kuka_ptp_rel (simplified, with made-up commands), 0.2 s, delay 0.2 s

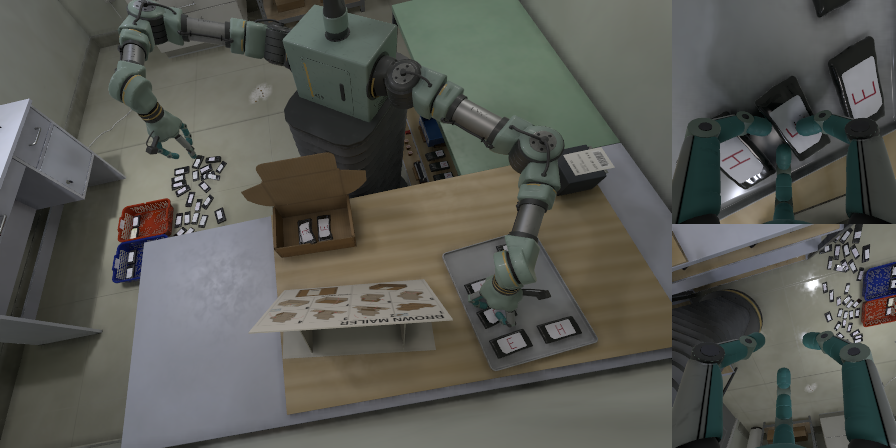R joints 127 52 -117 102 -103 109 -77, 465 -314 1059, 0 0 -100, -6 -100 0, 50, tips 0 -33 147, 28 16 147, -29 16 147. L joints 72 85 -81 78 -123 85 22, 402 680 856, 13 16 -98, 61 76 21, 30, tips 0 23 133, 20 -12 133, -19 -11 133. Torso joints 326. Base. Camera 698 496 1785, -30 -32 -90, -52 84 -13

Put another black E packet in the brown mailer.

R: GRIP(50.2)
L: PTP_REL {A1 -0.03, A2 -0.08, A3 0.01, A4 -0.20, A5 0.05, A6 -0.05, A7 -0.11}
L: GRIP(16.8)
L: SET_thumb({thumb_x 0.0, thumb_y -3.0, thumb_z 0.0})
L: SET_index({index_x -2.3, index_y 1.0, index_z 0.1})
L: SET_middle({middle_x 2.5, middle_y 1.5, middle_z 0.1})
